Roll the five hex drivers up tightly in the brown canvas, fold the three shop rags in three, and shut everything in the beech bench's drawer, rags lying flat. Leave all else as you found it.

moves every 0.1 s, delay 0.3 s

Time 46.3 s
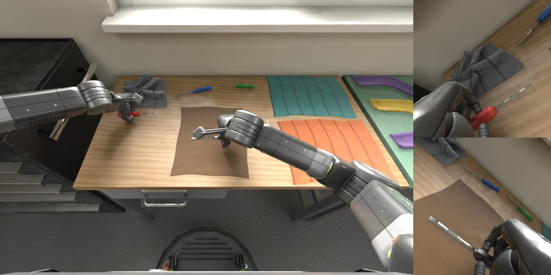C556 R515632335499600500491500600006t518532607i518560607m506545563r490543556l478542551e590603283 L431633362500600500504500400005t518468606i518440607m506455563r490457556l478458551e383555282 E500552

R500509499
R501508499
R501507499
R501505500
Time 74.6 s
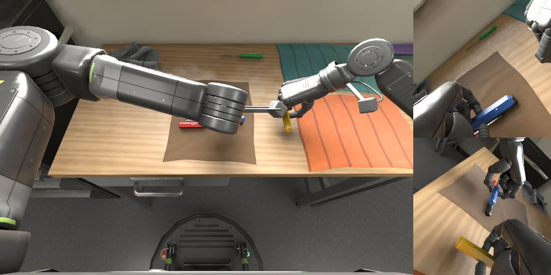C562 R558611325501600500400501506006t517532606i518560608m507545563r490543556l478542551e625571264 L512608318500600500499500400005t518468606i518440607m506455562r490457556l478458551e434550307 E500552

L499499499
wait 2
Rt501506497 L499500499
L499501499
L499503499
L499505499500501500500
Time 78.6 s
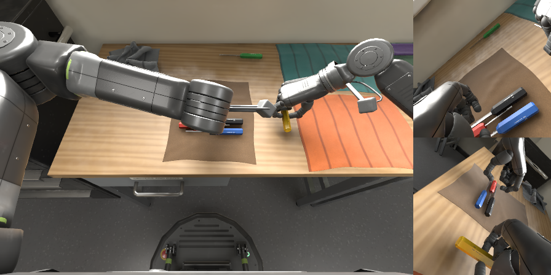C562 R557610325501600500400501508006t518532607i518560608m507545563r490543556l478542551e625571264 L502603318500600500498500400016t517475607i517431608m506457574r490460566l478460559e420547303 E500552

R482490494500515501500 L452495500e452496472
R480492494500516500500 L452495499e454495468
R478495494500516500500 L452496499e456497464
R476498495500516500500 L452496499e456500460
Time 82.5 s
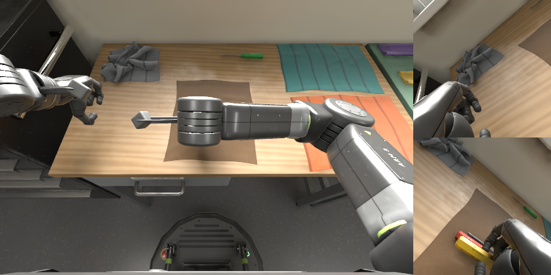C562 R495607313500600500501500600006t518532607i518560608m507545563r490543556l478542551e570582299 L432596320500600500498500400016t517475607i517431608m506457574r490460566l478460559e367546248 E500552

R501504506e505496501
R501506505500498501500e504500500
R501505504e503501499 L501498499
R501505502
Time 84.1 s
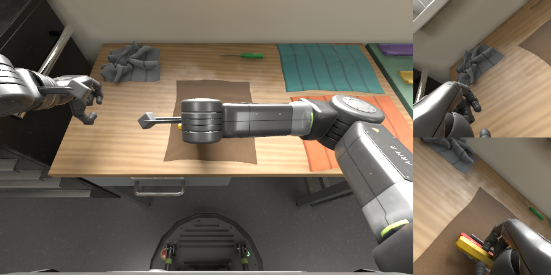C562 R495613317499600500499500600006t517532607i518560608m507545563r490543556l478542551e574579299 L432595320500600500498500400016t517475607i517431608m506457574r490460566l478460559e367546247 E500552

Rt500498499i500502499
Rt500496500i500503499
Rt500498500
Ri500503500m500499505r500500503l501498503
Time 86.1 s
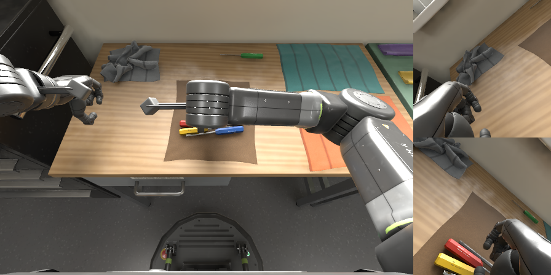C562 R500605324499600500498500600016t516525607i517569607m507543574r490540566l479539559e579575300 L432595320500600500498500400016t517475607i517431608m506457574r490460566l478460559e367546247 E500552

R524498540501501500500e515492496
R524501541
R524503541501501500500
R524504541
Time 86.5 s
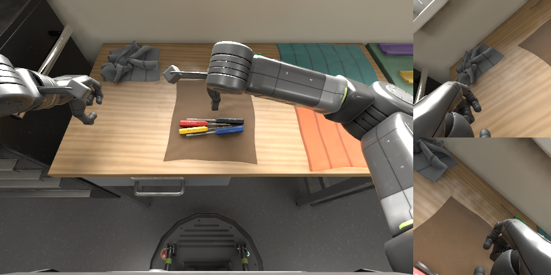C562 R509603340500600499499501600016t516525607i517569607m507543574r490540566l479539559e587570299 L432595320500600500498500400016t517475607i517431608m506457574r490460566l478460559e367546247 E500552

R523504541501502500500
R523503540
R523503541e498494503
R523503541501501500500
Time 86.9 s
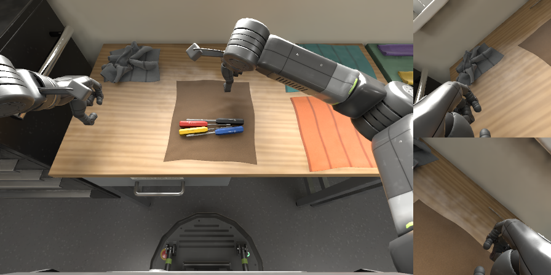C562 R519604358500600500500500600016t516525607i517569607m507543574r490540566l479539559e589569298 L431596320500600500498500400016t517475607i517431608m506457574r490460566l478460559e367546247 E500552

R523503541
R522504541500501500500
R522504540501501500500
R521503537501501500500
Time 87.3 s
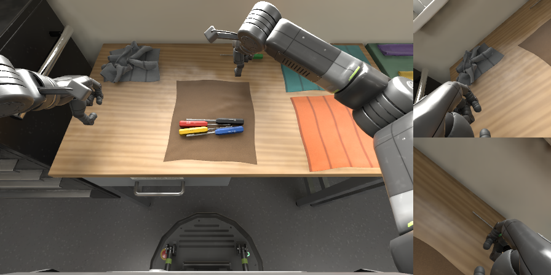C562 R529606376500600500502500600016t516525607i517569607m507543574r490540566l479539559e587567299 L431596319500600500498500400016t517475607i517431608m506457574r490460566l478460559e367546247 E500552

R518502532501501500500
R513501524501501500500
R508501515
R504500507
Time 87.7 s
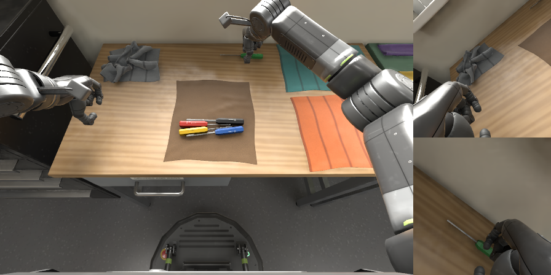C562 R538608392500600499503501600016t516525607i517569607m507543574r490540566l479539559e580565302 L431596319500600500498500400016t517475607i517431608m506457574r490460566l478460559e367546247 E500552

R502499502
hold
hold
hold
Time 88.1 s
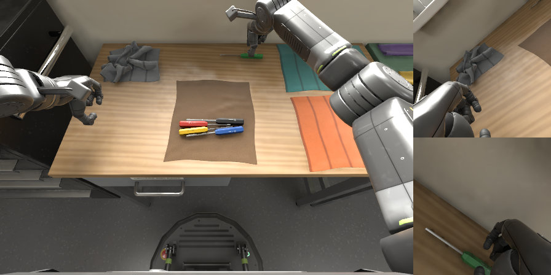C562 R541609398500600500504500600016t516525607i517569607m507543574r490540566l479539559e576564303 L431596319500600500498500400016t517475607i517431608m506457574r490460566l478460559e367546247 E500552

hold
R501500499
R501501499
R500503499
R500504499
R500506499
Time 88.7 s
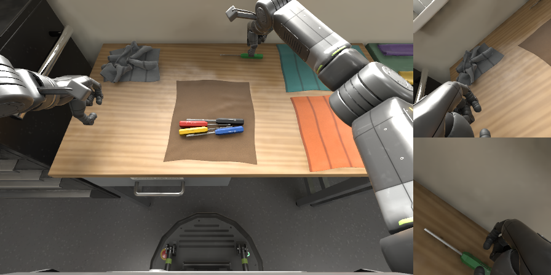C562 R541609398500600500504500600016t516525607i517569607m507543574r490540566l479539559e576564303 L431596319500600500498500400016t517475607i517431608m506457574r490460566l478460559e367546247 E500552

R500508498
R500509498
R501508498
R500507499
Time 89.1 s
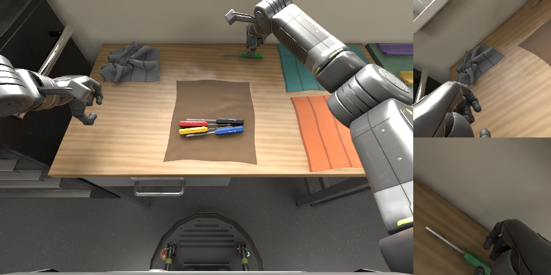C562 R540612398500600500504500600016t516525607i517569607m507543574r490540566l479539559e576566303 L431596319500600500498500400016t517475607i517431608m506457574r490460566l478460559e367546247 E500552

R500505499
R500503499
R501502499
hold
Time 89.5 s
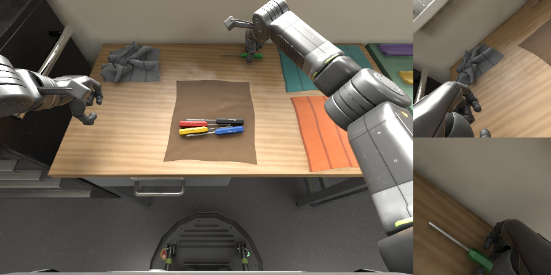C562 R540615398500600500504500600016t516525607i517569607m507543574r490540566l479539559e576567303 L431596319500600500498500400016t517475607i517431608m506457574r490460566l478460559e367546247 E500552

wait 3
R501500499
hold
R501501498
hold
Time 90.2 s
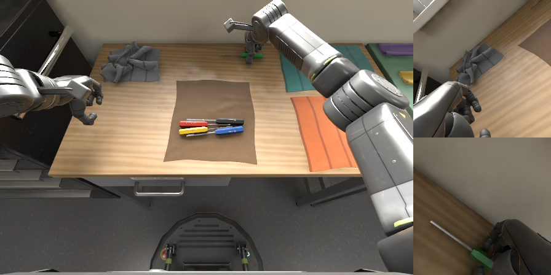C562 R540616398500600500504500600016t516525607i517569607m507543574r490540566l479539559e575568303 L431596319500600500498500400016t517475607i517431608m506457574r490460566l478460559e367546247 E500552

R501501499
hold
hold
Rt501503499i500498500
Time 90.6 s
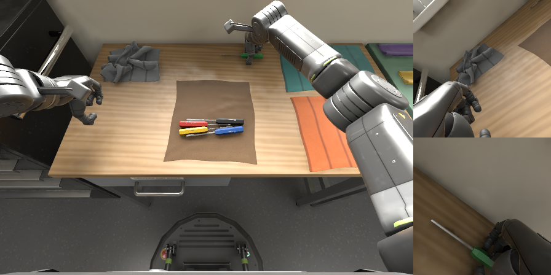C562 R540617398500600500504500600016t516525607i517569607m507543574r490540566l479539559e575568303 L431596319500600500498500400016t517475607i517431608m506457574r490460566l478460559e367546247 E500552

R501500499t501505500i500495501
hold
Ri500495500
Ri501495500
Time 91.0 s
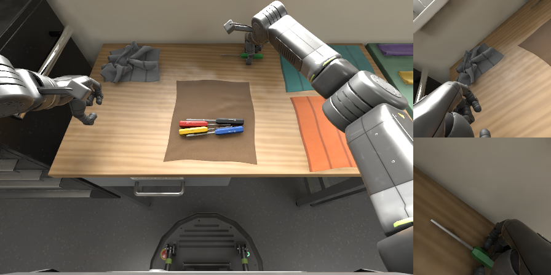C562 R540617398500600500504500600013t517528606i517567607m507543574r490540566l479539559e575568303 L431596319500600500498500400016t517475607i517431608m506457574r490460566l478460559e367546247 E500552

Rt500501500i501495500
Ri500499500
Rt500501499i500498499r500500499
Rt501504497i501496497m500500497r500500497l500501498
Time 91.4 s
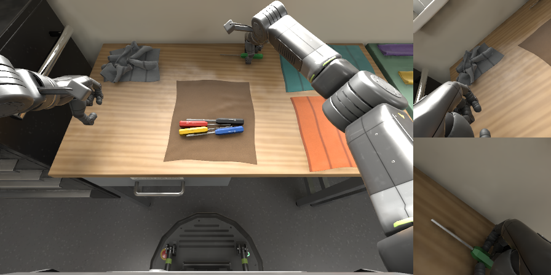C562 R540617398500600500504500600008t517530607i518562608m507543574r490540566l479539559e575568303 L431596319500600500498500400016t517475607i517431608m506457574r490460566l478460559e367546247 E500552

R501501499t501506497i501493497l501500497
R501500499m500500497r500500497l501500497
Rt500507498i501493498m500500497r500500497l501500498
Ri501493498m500500497r500500497l500500498
Rm500500497r500500497l500500498
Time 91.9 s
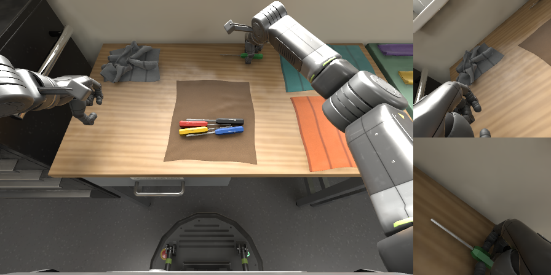C562 R540617398500600500504500600006t518531606i518561606m507543571r490540563l479539557e575568303 L431596319500600500498500400016t517475607i517431608m506457574r490460566l478460559e367546247 E500552

Rt500507497m500500497r500500497l500500498
hold
Rm500500497r500501498l500501498
R501499499
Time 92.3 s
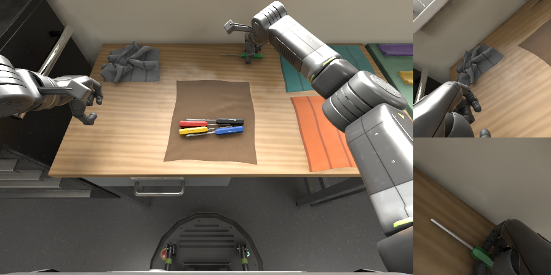C562 R540617398500600500504500600005t518532606i518561607m507543567r490540560l479539554e575568303 L432596319500600500498500400016t517475607i517431608m506457574r490460566l478460559e367546247 E500552

hold
R501498499m500501499r500501499l500501499
R501495499
R501492499
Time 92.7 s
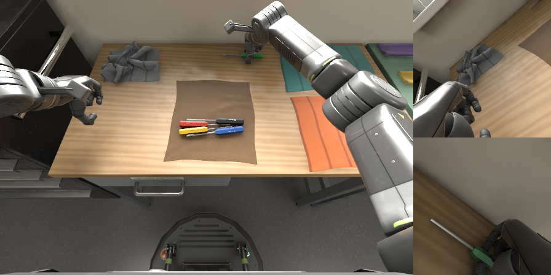C562 R540617398500600500504500600005t518532606i518561607m507543564r490540557l479540552e575568303 L431596319500600500498500400016t517475607i517431608m506457574r490460566l478460559e367546247 E500552

R500489498m500501500r499501499l500501499
R500487497
R500484494
R498482491
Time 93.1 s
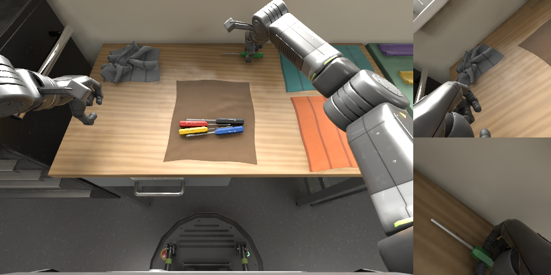C562 R540615398500600500504500600006t518532606i518561607m507544563r490541556l478541551e576567303 L431596319500600500498500400016t517475607i517431608m506457574r490460566l478460559e367546247 E500552

R496482484
R494484477
R492489469
R489493463
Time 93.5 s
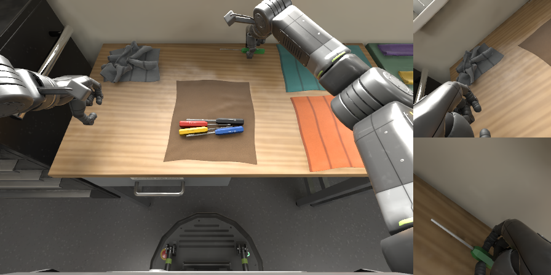C562 R539608394500600501504499600006t518532606i518561607m507545563r490542556l478542551e580566302 L431596319500600500498500400016t517475607i517431608m506457574r490460566l478460559e367546247 E500552

R487497458499499500500e521505490
R486500455e519505490
R486501454499499500500e516506491
R486501454499498500500
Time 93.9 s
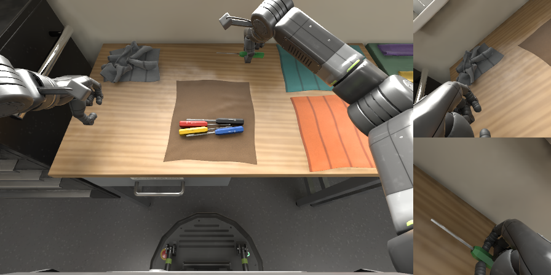C562 R535605382500600501504499600006t518532606i518561607m507545563r490542556l478542551e587568299 L431596319500600500498500400016t517475607i517431608m506457574r490460566l478460559e367546247 E500552

R486502454
R485501454
R486501454499499500500
R485500454e503505496
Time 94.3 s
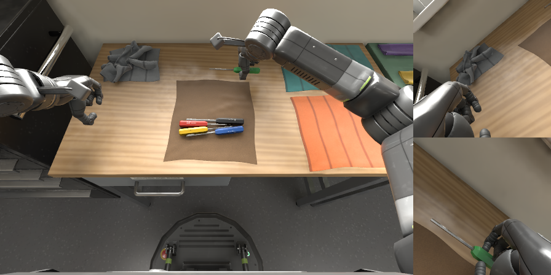C562 R528606361501600501502499600006t518532606i518561607m507545563r490542556l478542551e595571295 L431595319500600500498500400016t517475607i517431608m506457574r490460566l478460559e367546247 E500552

R485501454499499500500e501504498
R486501454499499500500
R486502454499498500500
R486501457
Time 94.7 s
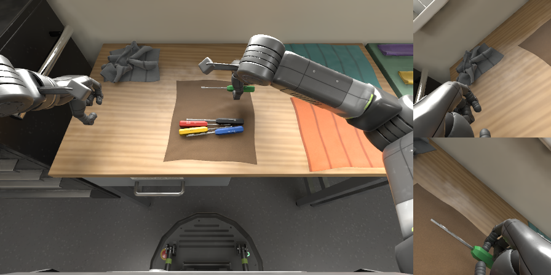C562 R522606342500600501501499600006t518532606i518561607m507545563r490542556l478542551e596574293 L431596320500600500498500400016t517475607i517431608m506457574r490460566l478460559e367546247 E500552

R488502464
R491503472
R495505482
R498506490
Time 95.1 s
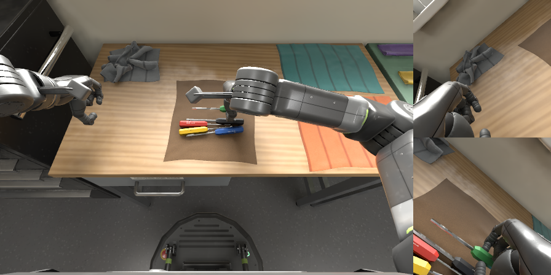C562 R517607326500600501499499600006t518532606i518561607m507545563r490542556l478542551e595577293 L431596320500600500498500400016t517475607i517431608m506457574r490460566l478460559e367546247 E500552

R500507496
R501507498
R501506499e503500499
R501505500
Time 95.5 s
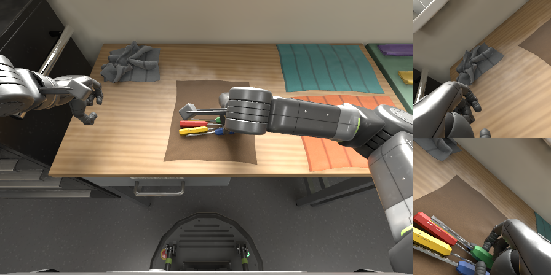C562 R515609319500600500499500600006t518532606i518561607m507545563r490542556l478542551e592580293 L431596320500600500498500400016t517475607i517431608m506457574r490460566l478460559e367546247 E500552

R501503500
hold
R500500499
hold
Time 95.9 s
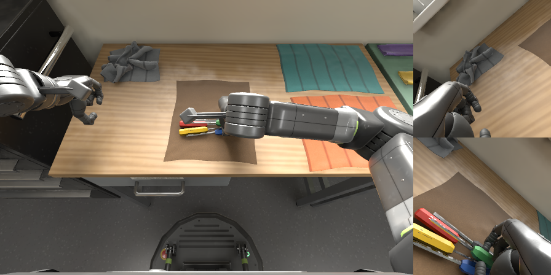C562 R515613319500600500499500600006t518532606i518561607m507545563r490542556l478542551e593580292 L432596320500600500498500400016t517475607i517431608m506457574r490460566l478460559e367546247 E500552

hold
R501499499
hold
hold
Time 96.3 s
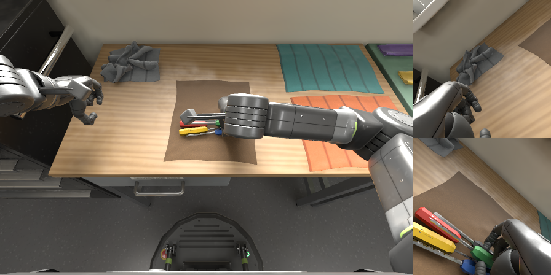C562 R514613319500600500499500600006t518532606i518561607m507545563r490542556l478542551e592581292 L431596320500600500498500400016t517475607i517431608m506457574r490460566l478460559e367546248 E500552

Rt501504498i501495498r500501500
Rt500501500i500499500r500501500
Rt500499500i500501500r500499500
Rt500498500i500501500r500499500
Rt500498500i500502499
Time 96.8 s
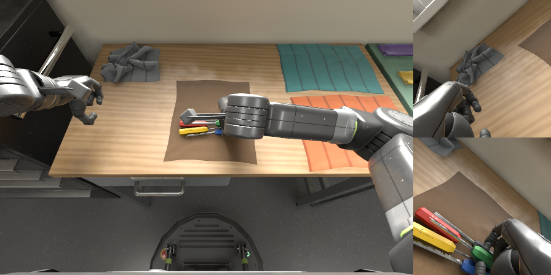C562 R515613319500600500499500600007t518532607i518561608m507545563r490542556l478542550e593581292 L431596320500600500498500400016t517475607i517431608m506457574r490460566l478460559e367546248 E500552

Rt500497501i500502500
Rt499497500i499503500
Rt499497500
Ri500501500
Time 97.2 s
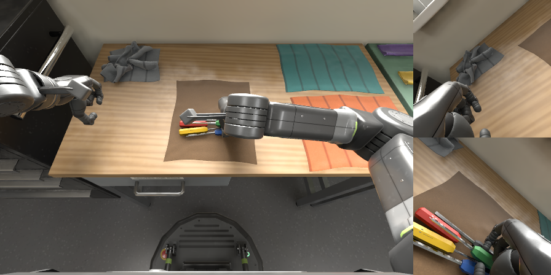C562 R515613319500600500499500600010t518530607i518563607m507545563r490541556l478542550e593581292 L431596320500600500498500400016t517475607i517431608m506457574r490460566l478460559e367546248 E500552

Rt500500499
hold
Rt500501500
hold
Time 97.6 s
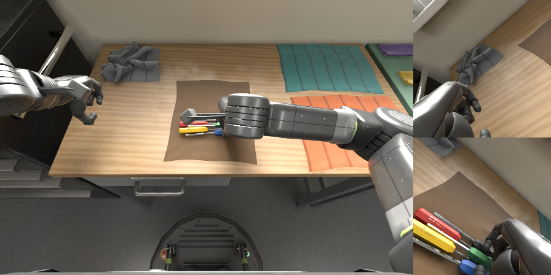C562 R515613319500600500499500600014t517527606i518565607m507545563r490541556l478542550e593581292 L431596320500600500498500400016t517475607i517431608m506457574r490460566l478460559e367546248 E500552

hold
R501497499
R501494499
R501491499m500499503r500499502l500499501
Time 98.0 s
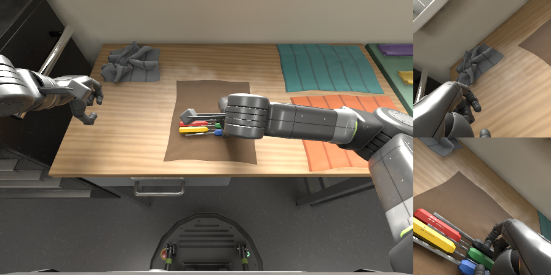C562 R515613319500600500499500600013t517528606i518565607m507545563r490541556l478542550e593581292 L431596320500600500498500400016t517475607i517431608m506457574r490460566l478460559e367546248 E500552

R503488500m500499507r500499504l500499503 L502499499
R508485503m500498507r500499507l501498506 L504499500
R516483507m500500506l501499504 L509499501
R525483511500502501500i500501500m500500504r500499503 L517500502
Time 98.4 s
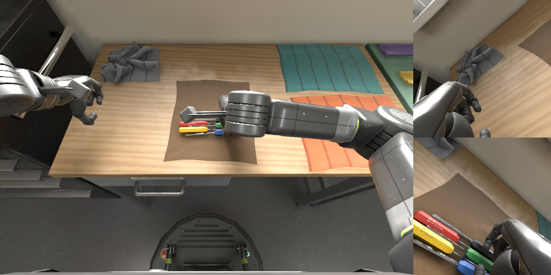C562 R515610319500600500499500600012t517528606i518565607m507544566r490540558l478541552e593579293 L432596320500600500498500400016t517475607i517431608m506457574r490460566l478460559e367546248 E500552

R532484513r500500502l500500502 L525501504
R534486513500502501500m499500502r500500502 L534502506501501501500
R530488512500502500500e524487488 L540502507
R521491509m500500501r500500502l500500502 L543503507
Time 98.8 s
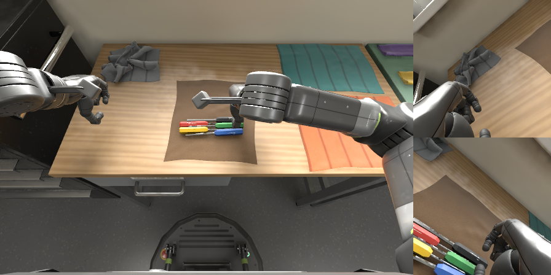C562 R524603324500600500501500600012t517528606i518566608m507543573r490540563l478540556e601575290 L438596321500600500498500400016t517475607i517431608m506457574r490460566l478460559e370546255 E500552

R513494505500501500500 L543503508e529498545
L544503507e531498543
R502499500l501499501 L542502507e532499539
L537502506500501500500e528501531
